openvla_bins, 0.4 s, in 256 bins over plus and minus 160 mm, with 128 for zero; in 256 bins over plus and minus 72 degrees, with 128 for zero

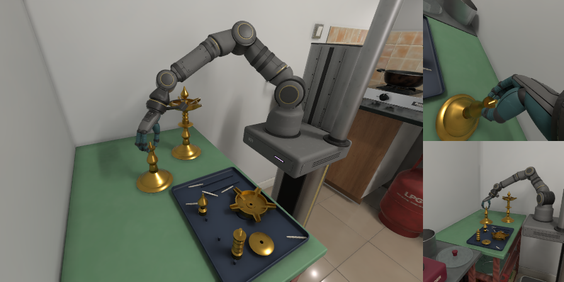R -198 19 626, -4 87 49, -53 40 -75, 22, tips 13 21 104, 18 56 105, 3 56 105. Base. Camera 467, 4 -88 -48

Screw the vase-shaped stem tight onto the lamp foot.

127 127 127 126 173 152 23 128 128 128 129 129 128 128 128 128 128 128 128
